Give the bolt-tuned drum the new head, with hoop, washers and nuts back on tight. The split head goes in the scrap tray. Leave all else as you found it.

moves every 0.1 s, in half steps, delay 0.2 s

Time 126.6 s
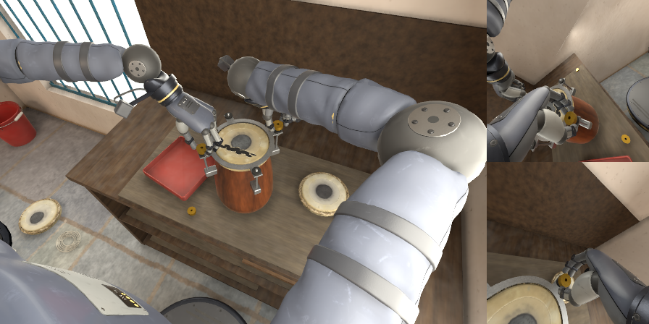C553 R520622374500600500585500553027t515526624i523568625m506567625r490540566l479539560e547555297 L472623356499600500411499546026t515474624i524433626m506432625r490460566l478461559e374567362

R498500500500574500500e444518534 L502500498500574498500
R498500498498540500500t501501500 L500500498500542500500
hold
hold
hold
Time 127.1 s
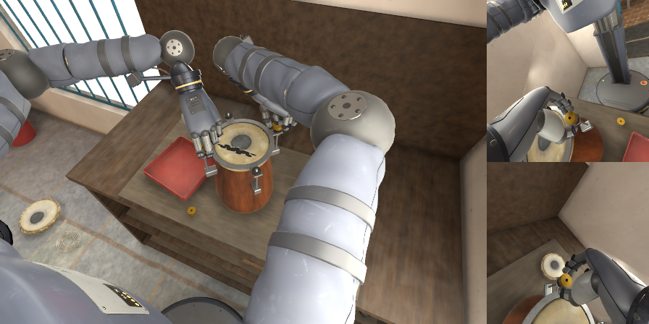C553 R520622374500600500599500485027t515526624i523568625m506567625r490540566l479539560e532560307 L472622356501600500463501593026t515474625i524433626m506432625r490460566l478461559e390574365

R500500500500496500500t500505500i500496500m500496500 L500500500502496500500i500507499m500505500
R502500500500494500500 L500500502502492500500
R502500500502486500500t500502500i500495500m500496500 L500500500500486500500i500506500m500505500
R500500500502476500500t500502499i500499500m499500500 L500500500500478500500t501496499i499502499m500501499
R500500500500460500500t500509497i500498499m500498499r500500499l500500499 L500500502500460500500t501489497i498505498m500503498r500500498l501500499e464492497
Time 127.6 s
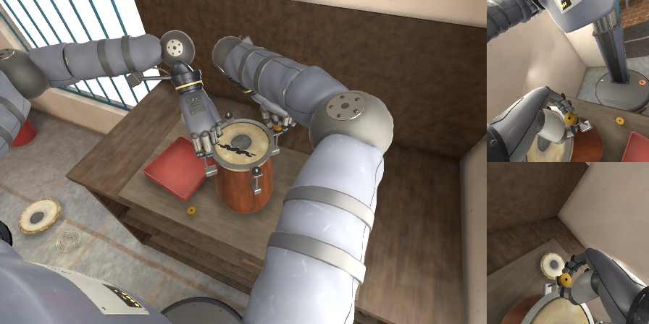C553 R520622373500600500599500487023t515528625i523565625m506565625r490540566l479539560e532560307 L472622355500600500461500592023t515474625i525436626m506435625r490460566l478460559e389574365

R500500500500442500500t500516495i499495498m500495498r500500497l500500497 L500500502500440500500t502483495i498507497m499506497r500500497l501500497
R500500500500420500500t500519494i499493497m500493497l501500497 L500500500500418500500t502483495i498509497m499507497e433478486
R502498498500404500500t500518495i499493498r500500497e569488446 L500500500502404500500t502485496i498510497m500508497r500500497
R502498498500406500500m500492497r500500497l501501498 L500498500500406500500r500500497l500500498
R502498500500416500500l500500498 L502498500500416498500l500500498e460452484
